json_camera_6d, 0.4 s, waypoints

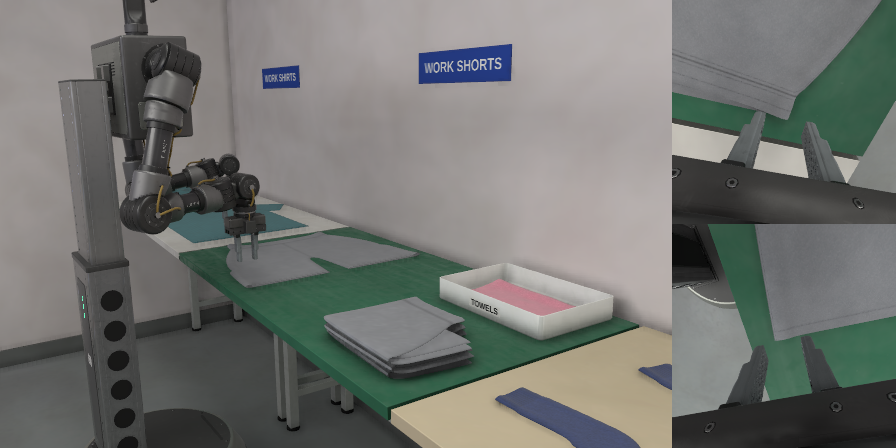R -260 94 1830, 2 98 22, 86 -13 49, 37. L -370 -6 2244, 3 98 22, -86 13 -49, 40. Base. Camera 566, -3 -98 -21
{"right": {"position": [-0.260, 0.094, 1.830], "rotation": [-0.507, -0.174, 0.844, 0.862, -0.130, 0.491], "gripper": 0.037}, "left": {"position": [-0.370, -0.006, 2.244], "rotation": [0.508, 0.173, -0.844, -0.861, 0.131, -0.492], "gripper": 0.040}, "base": [0.000, 0.000, 0.000]}

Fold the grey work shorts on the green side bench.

{"right": {"position": [-0.255, 0.159, 1.849], "rotation": [-0.506, -0.170, 0.845, 0.862, -0.135, 0.489], "gripper": 0.037}, "left": {"position": [-0.367, 0.071, 2.269], "rotation": [0.504, 0.168, -0.847, -0.863, 0.134, -0.487], "gripper": 0.038}, "base": [0.000, 0.000, 0.000]}
